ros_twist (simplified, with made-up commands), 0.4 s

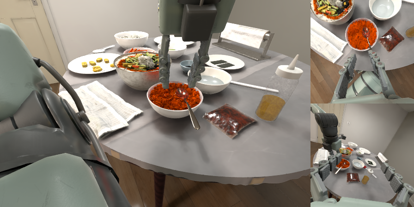R 389 16 332, 38 92 -7, 92 -36 15, 116. L 328 264 164, 23 29 -93, 81 -58 2, 40. Camera 121 70 303, 49 65 -58, 80 -60 0

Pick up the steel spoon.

right_twist: {linear: {x: 0.000, y: 0.000, z: 0.000}, angular: {x: 0.00, y: 0.00, z: 0.00}}
right_gripper: {position: 0.116}
left_twist: {linear: {x: 0.024, y: -0.124, z: -0.084}, angular: {x: -0.10, y: 0.14, z: 0.15}}
left_gripper: {position: 0.040}
